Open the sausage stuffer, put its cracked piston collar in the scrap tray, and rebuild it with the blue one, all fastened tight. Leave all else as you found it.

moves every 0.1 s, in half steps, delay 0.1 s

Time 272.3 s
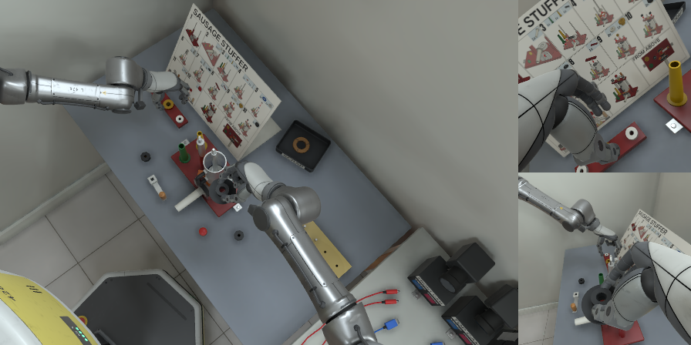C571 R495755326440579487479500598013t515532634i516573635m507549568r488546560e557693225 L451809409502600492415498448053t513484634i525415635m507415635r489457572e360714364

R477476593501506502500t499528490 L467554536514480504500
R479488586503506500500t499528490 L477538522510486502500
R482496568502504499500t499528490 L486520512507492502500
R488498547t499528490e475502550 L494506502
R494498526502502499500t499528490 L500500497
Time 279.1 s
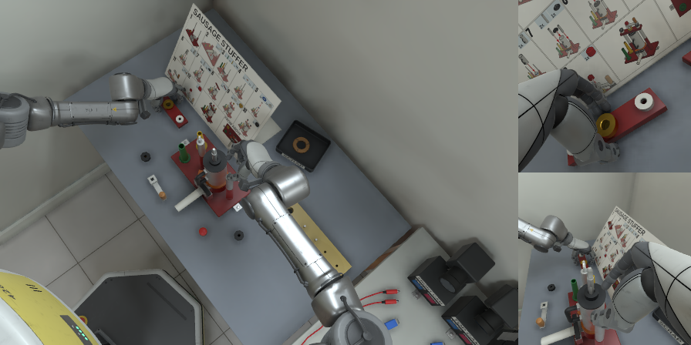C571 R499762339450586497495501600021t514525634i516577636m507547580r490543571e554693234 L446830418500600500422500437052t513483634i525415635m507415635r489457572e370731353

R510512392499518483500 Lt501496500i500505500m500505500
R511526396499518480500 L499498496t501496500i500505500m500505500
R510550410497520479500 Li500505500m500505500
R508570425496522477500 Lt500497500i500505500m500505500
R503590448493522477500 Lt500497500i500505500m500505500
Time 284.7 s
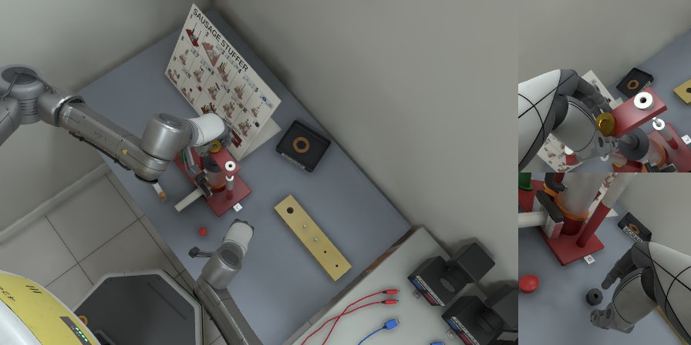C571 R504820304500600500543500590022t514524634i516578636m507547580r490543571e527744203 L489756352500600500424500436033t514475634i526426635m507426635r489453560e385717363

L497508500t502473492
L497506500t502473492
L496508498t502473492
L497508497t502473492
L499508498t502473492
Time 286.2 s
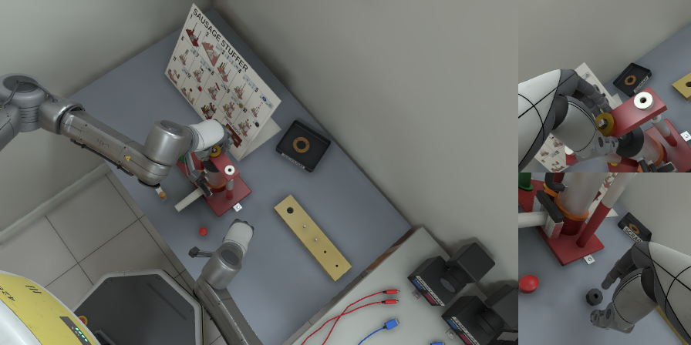C571 R504820304500600500543500590022t514524634i516578636m507547580r490543571e527744203 L488765352500600500424500436033t514475634i526426635m507426635r489453560e383721360

L499508498t502473492
L497508497t502473492
L497508497t502473492
L499508498t502473492
L499508498t502473492i498514496
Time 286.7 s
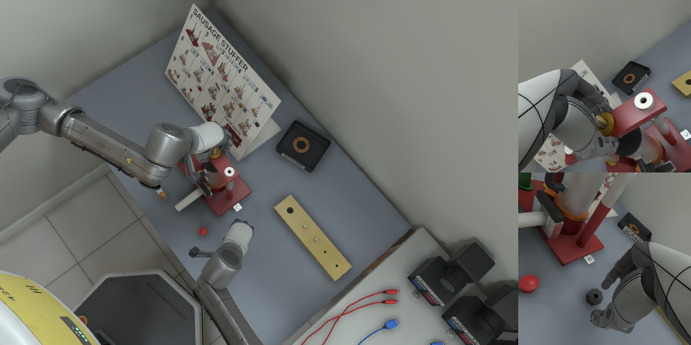C571 R504820304500600500543500590022t514524634i516578636m507547580r490543571e527744203 L488768352500600500424500436033t514475634i526426635m507426635r489453560e383723359

L499508498t502473492
L499508498t502473492
L497508497t502473492e501500502
L497506497t502473492e501500502
L499506498t502473492e502502499
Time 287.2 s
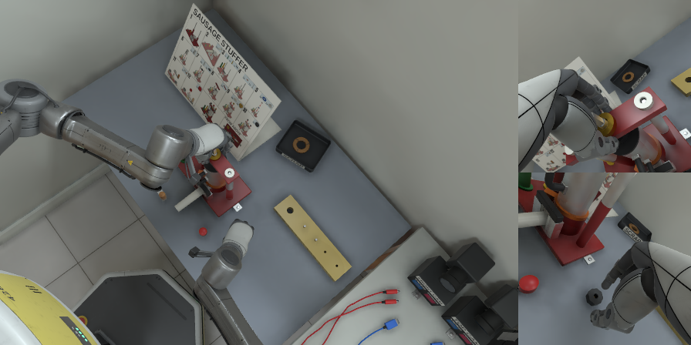C571 R504820304500600500543500590022t514524634i516578636m507547580r490543571e527744203 L488771352500600500424500436033t514475634i526426635m507426635r489453560e382724359

L499508498t502473491e503504497
L499504498t502473491e502502499
Lt501473491e503500500
Lt501472491
Lt501473492
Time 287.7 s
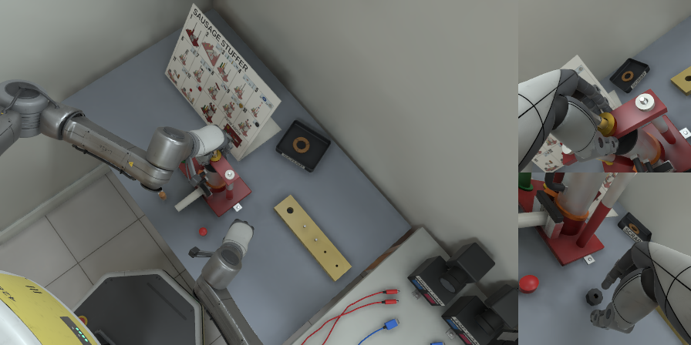C571 R504820304500600500543500590022t514524634i516578636m507547580r490543571e527744203 L488773352500600500424500436033t514475634i526426635m507426635r489453560e382725358

L499500498t501473492
L499504498t501473492
L497510497t501472492
L497510497t501473492
L499510498t501482496i499509498m499509497
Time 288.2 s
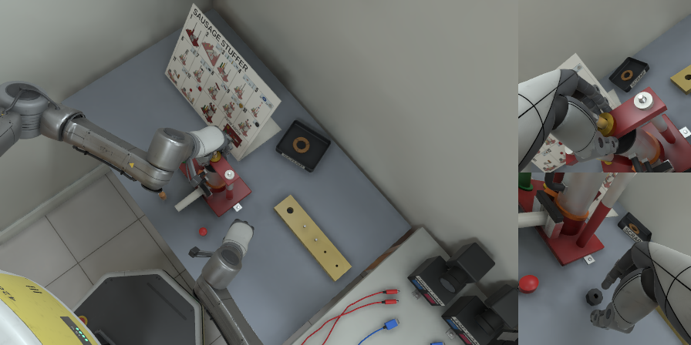C571 R504820304500600500543500590022t514524634i516578636m507547580r490543571e527744203 L488775352500600500424500436033t514475634i526426635m507426635r489453560e382725358

L499506498t500496499i500502499m500502499
Lt500501500i500499500m500499500
hold
Li500499500m500499500
R499498498 Lt500501500i500499500
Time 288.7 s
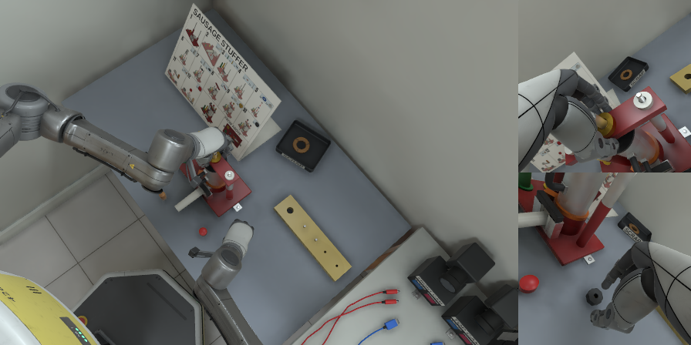C571 R504820304500600500543500590022t514524634i516578636m507547580r490543571e527744203 L488776352500600500424500436037t514477634i526424635m507424635r489453560e382726357

Lt500503500i500496500m500496500
Lt499507500i500493500m500493500r500502504
Lt499507500i500492500m500492500r500501505
Lt499504500r500501506
Lr500501506
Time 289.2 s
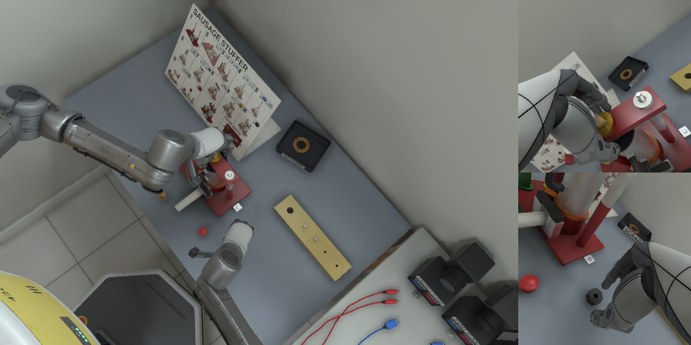C571 R504820304500600500543500590022t514524634i516578636m507547580r490543571e527744203 L488776352500600500424500436051t513484634i526417635m507416635r489455564e382726357

Lr500501505
L499494498r500502504
L499484498
L499472498
L499456498
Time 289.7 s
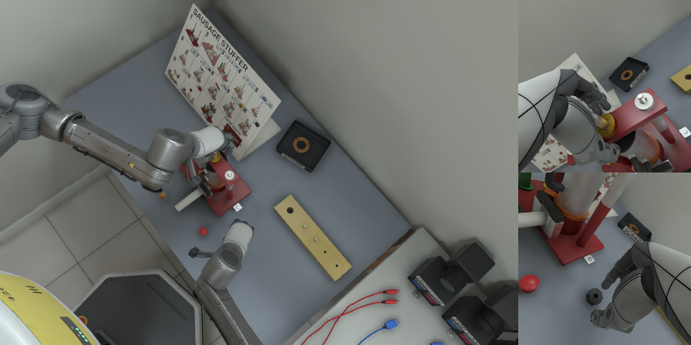C571 R504820304500600500543500590022t514524634i516578636m507547580r490543571e527744203 L488774352500600500424500435053t513484634i526415635m507415635r489457571e382726357

L497450497
L499456498e507476515
L499470498
L499484498
hold
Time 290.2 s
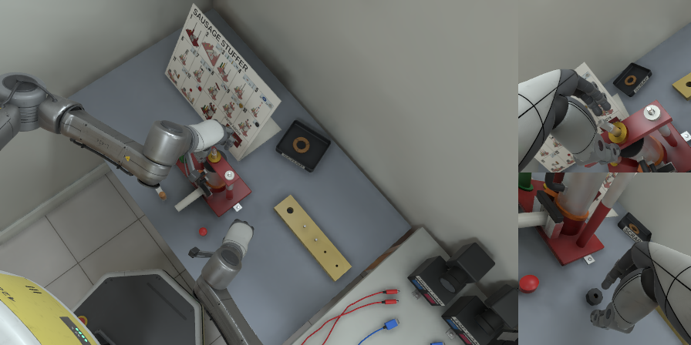C571 R504820304500600500543500590022t514524634i516578636m507547580r490543571e527744203 L488765352500600500424500436053t513484634i526415635m507415635r489457571e383721361

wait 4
L497500500
hold
hold
L499482498
L496466498
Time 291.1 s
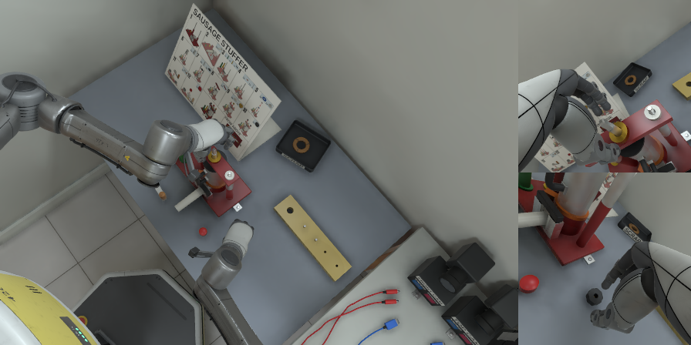C571 R504820304500600500543500590022t514524634i516578636m507547580r490543571e527744203 L488764352500600500424500436053t513484634i526415635m507415635r489457571e383721361

L486446502
L470434505t500498500i500502500m499502500
L442438512t501495500i500505500m499505500
L416450519m500505500e424460522
L399468523t501496500i500505500m500505500e401460516
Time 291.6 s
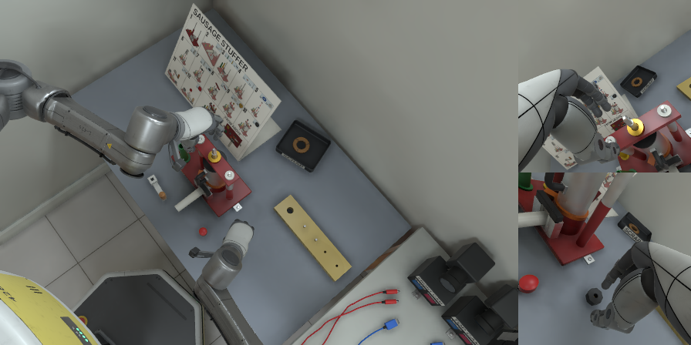C571 R504820304500600500543500590022t514524634i516578636m507547580r490543571e527744203 L480750354500600500424500436047t513481634i526418635m506418635r489457571e378715365

L393484525t501496500e389462505
L390496525t500499500i500501500m500501500e383464495
L392502524t501490499i499505499m500505499r500499499e379460487
L394512524t500499500i500501500m500501500r500500501e383458479
L397526524t500495499i500503499m500503499r500499500
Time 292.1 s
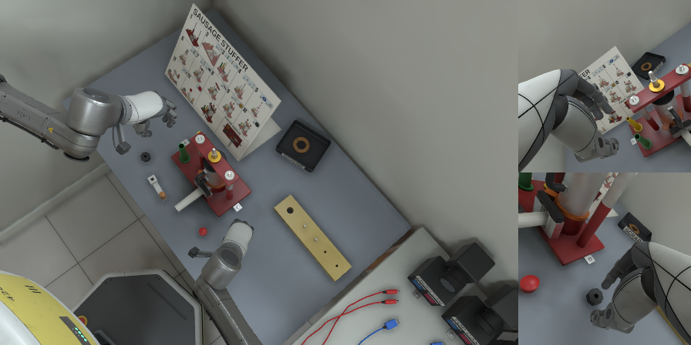C571 R504820304500600500543500590022t514524634i516578636m507547580r490543571e527744203 L451748361500600500423500436034t515474634i525424635m507424635r489456570e348705365

L410550521t499503501i500498501m500498501r500500501
L426572515
L451592510
L470602505t500501500
L483608501
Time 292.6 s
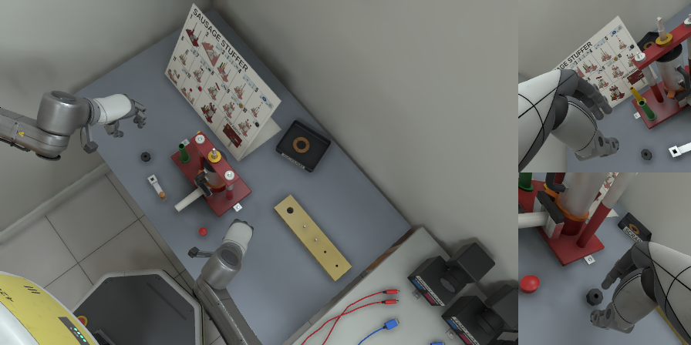C571 R504820304500600500543500590022t514524634i516578636m507547580r490543571e527744203 L432766366500600500423500436038t514476634i525422636m507423636r489456571e325702355

L489608499e501558470
L490610498
L492608499502502499500
L492610499
L492606499
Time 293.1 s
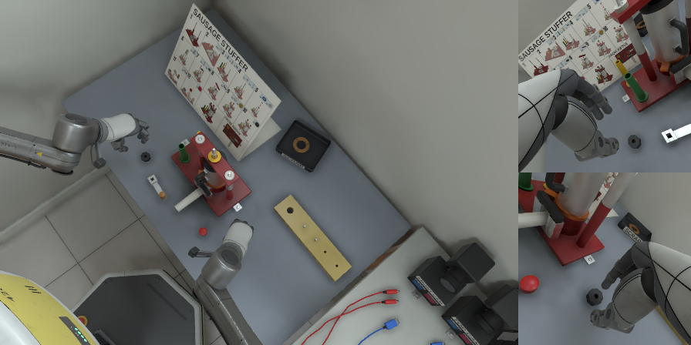C571 R504820304500600500543500590022t514524634i516578636m507547580r490543571e527744203 L429798367500600500423500436038t514476634i525422636m507422636r489456571e325721344

L492600499e518556466
L492588499e519548470
L494566500e516538476
L497542497e511526482
L500518497
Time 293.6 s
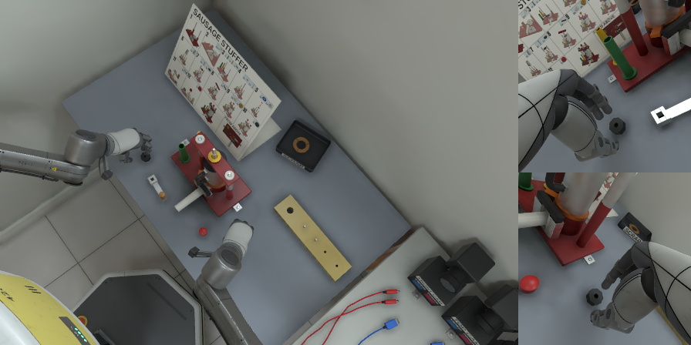C571 R504820304500600500543500590022t514524634i516578636m507547580r490543571e527744203 L427819367500600500423500436038t514476634i525422636m507422636r489456571e328731338

L499504498
hold
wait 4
L502496499
hold
L500498497
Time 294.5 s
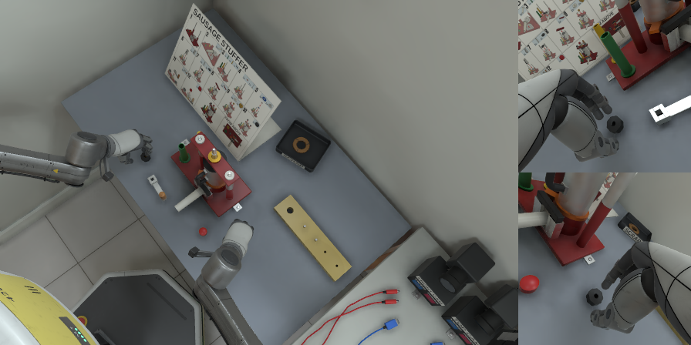C571 R504820304500600500543500590022t514524634i516578636m507547580r490543571e527744203 L427820368500600500423500436038t514476634i525422636m507422636r489456571e329732337

hold
L500498497
L502500499500496500500
L504504502500488500500
L505508503500480500500
L508512506500474500500
R504504502500504500500 L509514508501470502500
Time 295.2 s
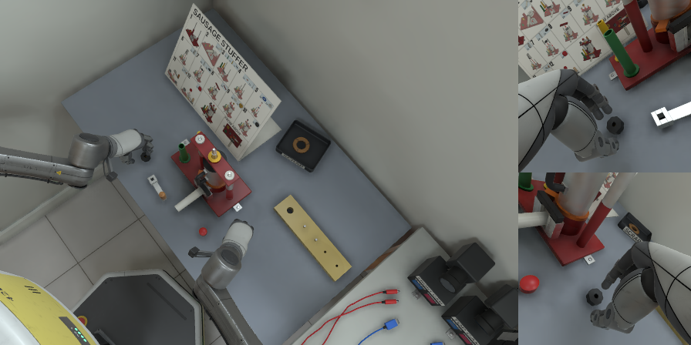C571 R504820304500600500543500590022t514524634i516578636m507547580r490543571e527744203 L428821368500600500428500430038t514476634i525422636m507422636r489456571e330735334

R508514509500512500500 L509514508501470502500
R513526515500518500500 L509518508501472502500
R513534518502518499500 L508524506502476499500
R510538512502514499500 L504526505502482499500
R505534503 L500526500
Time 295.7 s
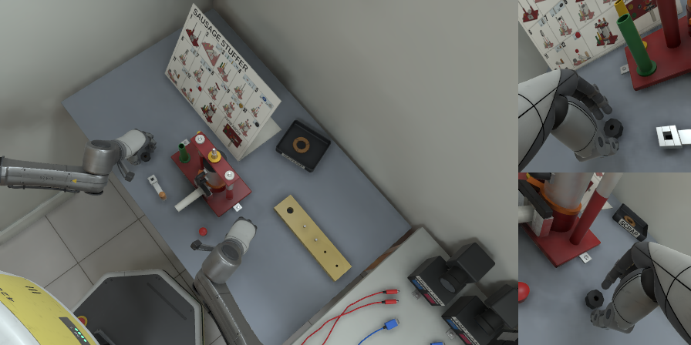C571 R506825308500600500552500585022t514524634i516578636m507547580r490543571e522747207 L430826371500600500448500414038t514476634i525422636m507422636r489456571e337744327

R500522500500502500500 L500518497501498502500
R499508498
hold
L500498500
Rt501504500i500496500 Lt501496500i500505500m500504500
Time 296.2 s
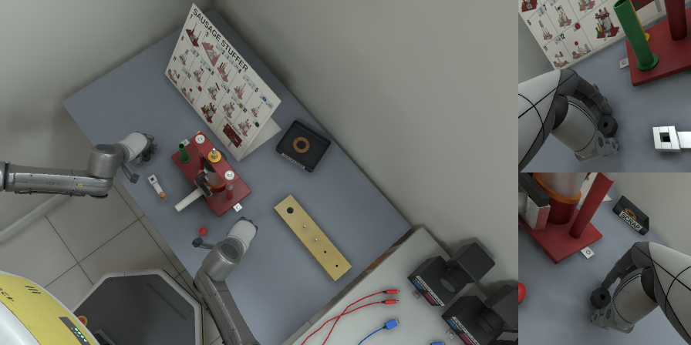C571 R507830308500600500555500583022t514524634i516578636m507547580r490543571e519750208 L431831371500600500452500412038t514476634i525422636m507422636r489456571e339747325

Rt501506500i500494500 Lt501495500i500507500m500506500
Lt501495500
Rt501505500i500494500 Lt501496500i500506499m500506499
Rt501504500i500494500 Lt501496500m500505499
R500500497t501507498i501492498m500500499 Lt500499500i500502500m500501500
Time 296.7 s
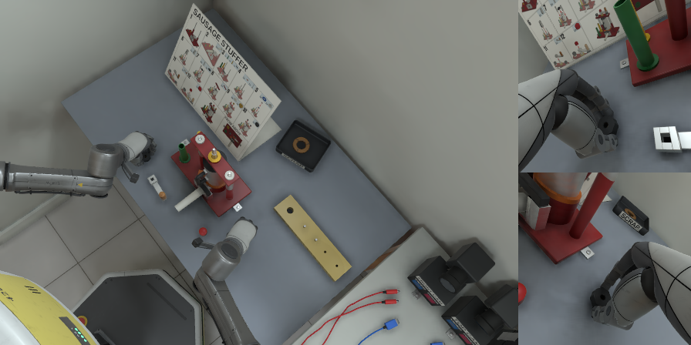C571 R507830308500600500555500583014t515530635i516572636m507547580r490543571e519750208 L431831371500600500452500413026t515471634i525430636m507429635r489456571e340747325

Rt501515495i502485495m500500496r500500497 Lt501491498i500504499m500503499r500500498
Rt502521493i503480493 Lt501483495i499508498m500506497r500500497
Rt502521493m500500496r500500497 Lt502479493i498511496m500509496r500500497
Rt502522493i503479493m500500497r500500497 Lt502480494r500500497
R500490500t502521494m500500497r500500497 L500490497t502480494i498512496m499510496r500500497e499494508
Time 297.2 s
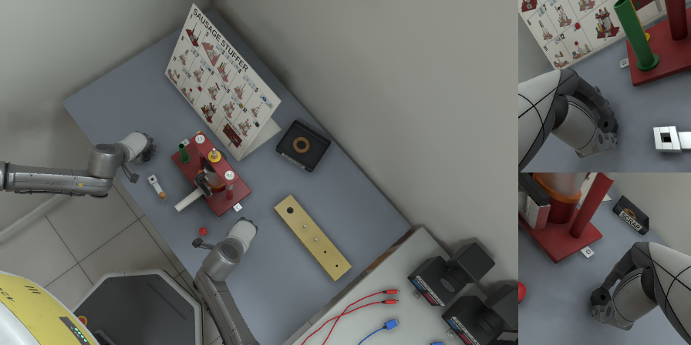C571 R507831308500600500555500583011t515531634i517570635m507547576r490543568e519750208 L431831371500600500452500413022t515469634i526431635m507430635r489456568e340747325

R500476500t501521494m500500497r500500497e513490502 L500476497t501480494r500500497e495488512
R500466497t502521493m500500497r500500497e518488500 L499466498t501480494r500500497e490486513
R500464497t502521493m500500497r500501497e517488499 L499464498t501480494r500499497e490488513
R500472497t502521493m500500497e513492500 L499470498t501480494m500509497r500499497e493490511
R499484498t502521493m500500497r499501498 Lt501480494r500499497
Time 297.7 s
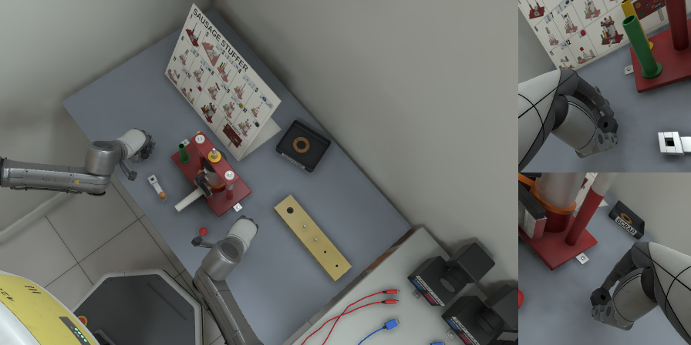C571 R507824308500600500555500583011t515531634i516570635m507547571r490544563e521748207 L431824371500600500452500413022t515469634i526431635m506431635r489456564e337745327

Rt502521493m500501497r499501498 Lt501480494
Rt501521493 Lt501480494r500499498
Rt501521493r500502499 Lt501480494
Rt501521493e485510495 Lt501480494r499498499
R499498498t501521493e459530482 Lt501480494
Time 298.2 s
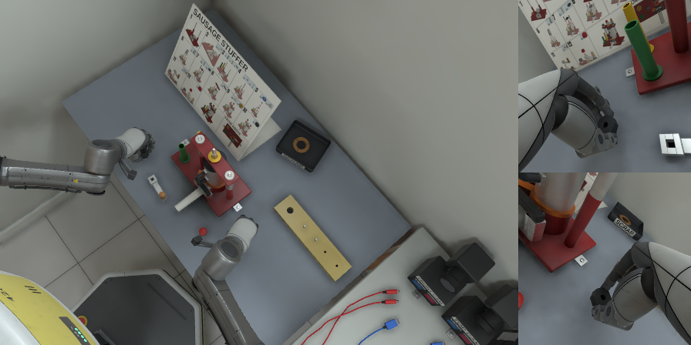C571 R507823308500600500555500584012t515531634i516570635m507548568r489546560e522747207 L431823371500600500452500413022t515469634i526431635m506431635r489454560e337744328

Rt501521493e437542475 Lt501480494
Rt501521494e427544476 Lt501480494
Rt501521494e421542481 Lt501480494
Rt501521493e419538485 Lt501480494
Rt501521493e444524493 Lt501480494
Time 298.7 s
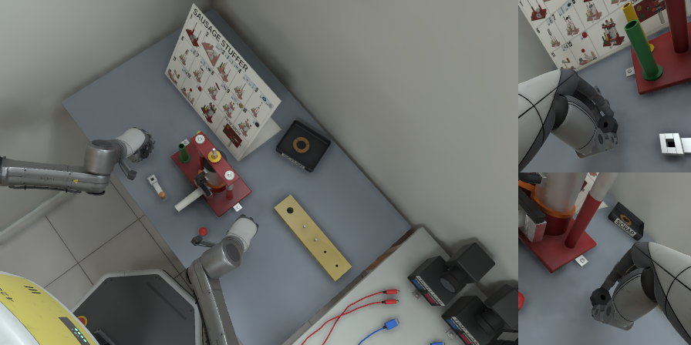C571 R507823308499600500555501584012t515531634i516570635m507548568r489546560e507756201 L430823371500600500452500413022t515469634i526431635m506431635r488453560e337744328

Rt501521493 Lt501480494
Rt501521493 Lt500480494
Rt501521493 Lt500480494
Rt501521493 Lt500480494
R500496497t501521493 Lt500480494
R500484497502492499500t501521493 Lt500480494
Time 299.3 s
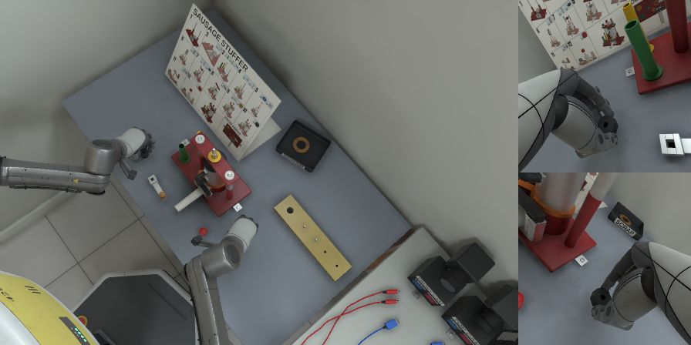C571 R507823308500600500555500583012t515531634i516570635m507548568r489546560e500760200 L431823371500600500452500413022t515469634i526431635m506431635r488453560e337744328

R500468500500482500500t501521493 Lt500480494
R500452500500472500500t501521493 Lt500480494
R500444500500466500500t501521493 Lt500480494m501509497
R500440500500462500500t501521493 Lt500480494
R500438500500462503500t501521493 Lt500480494
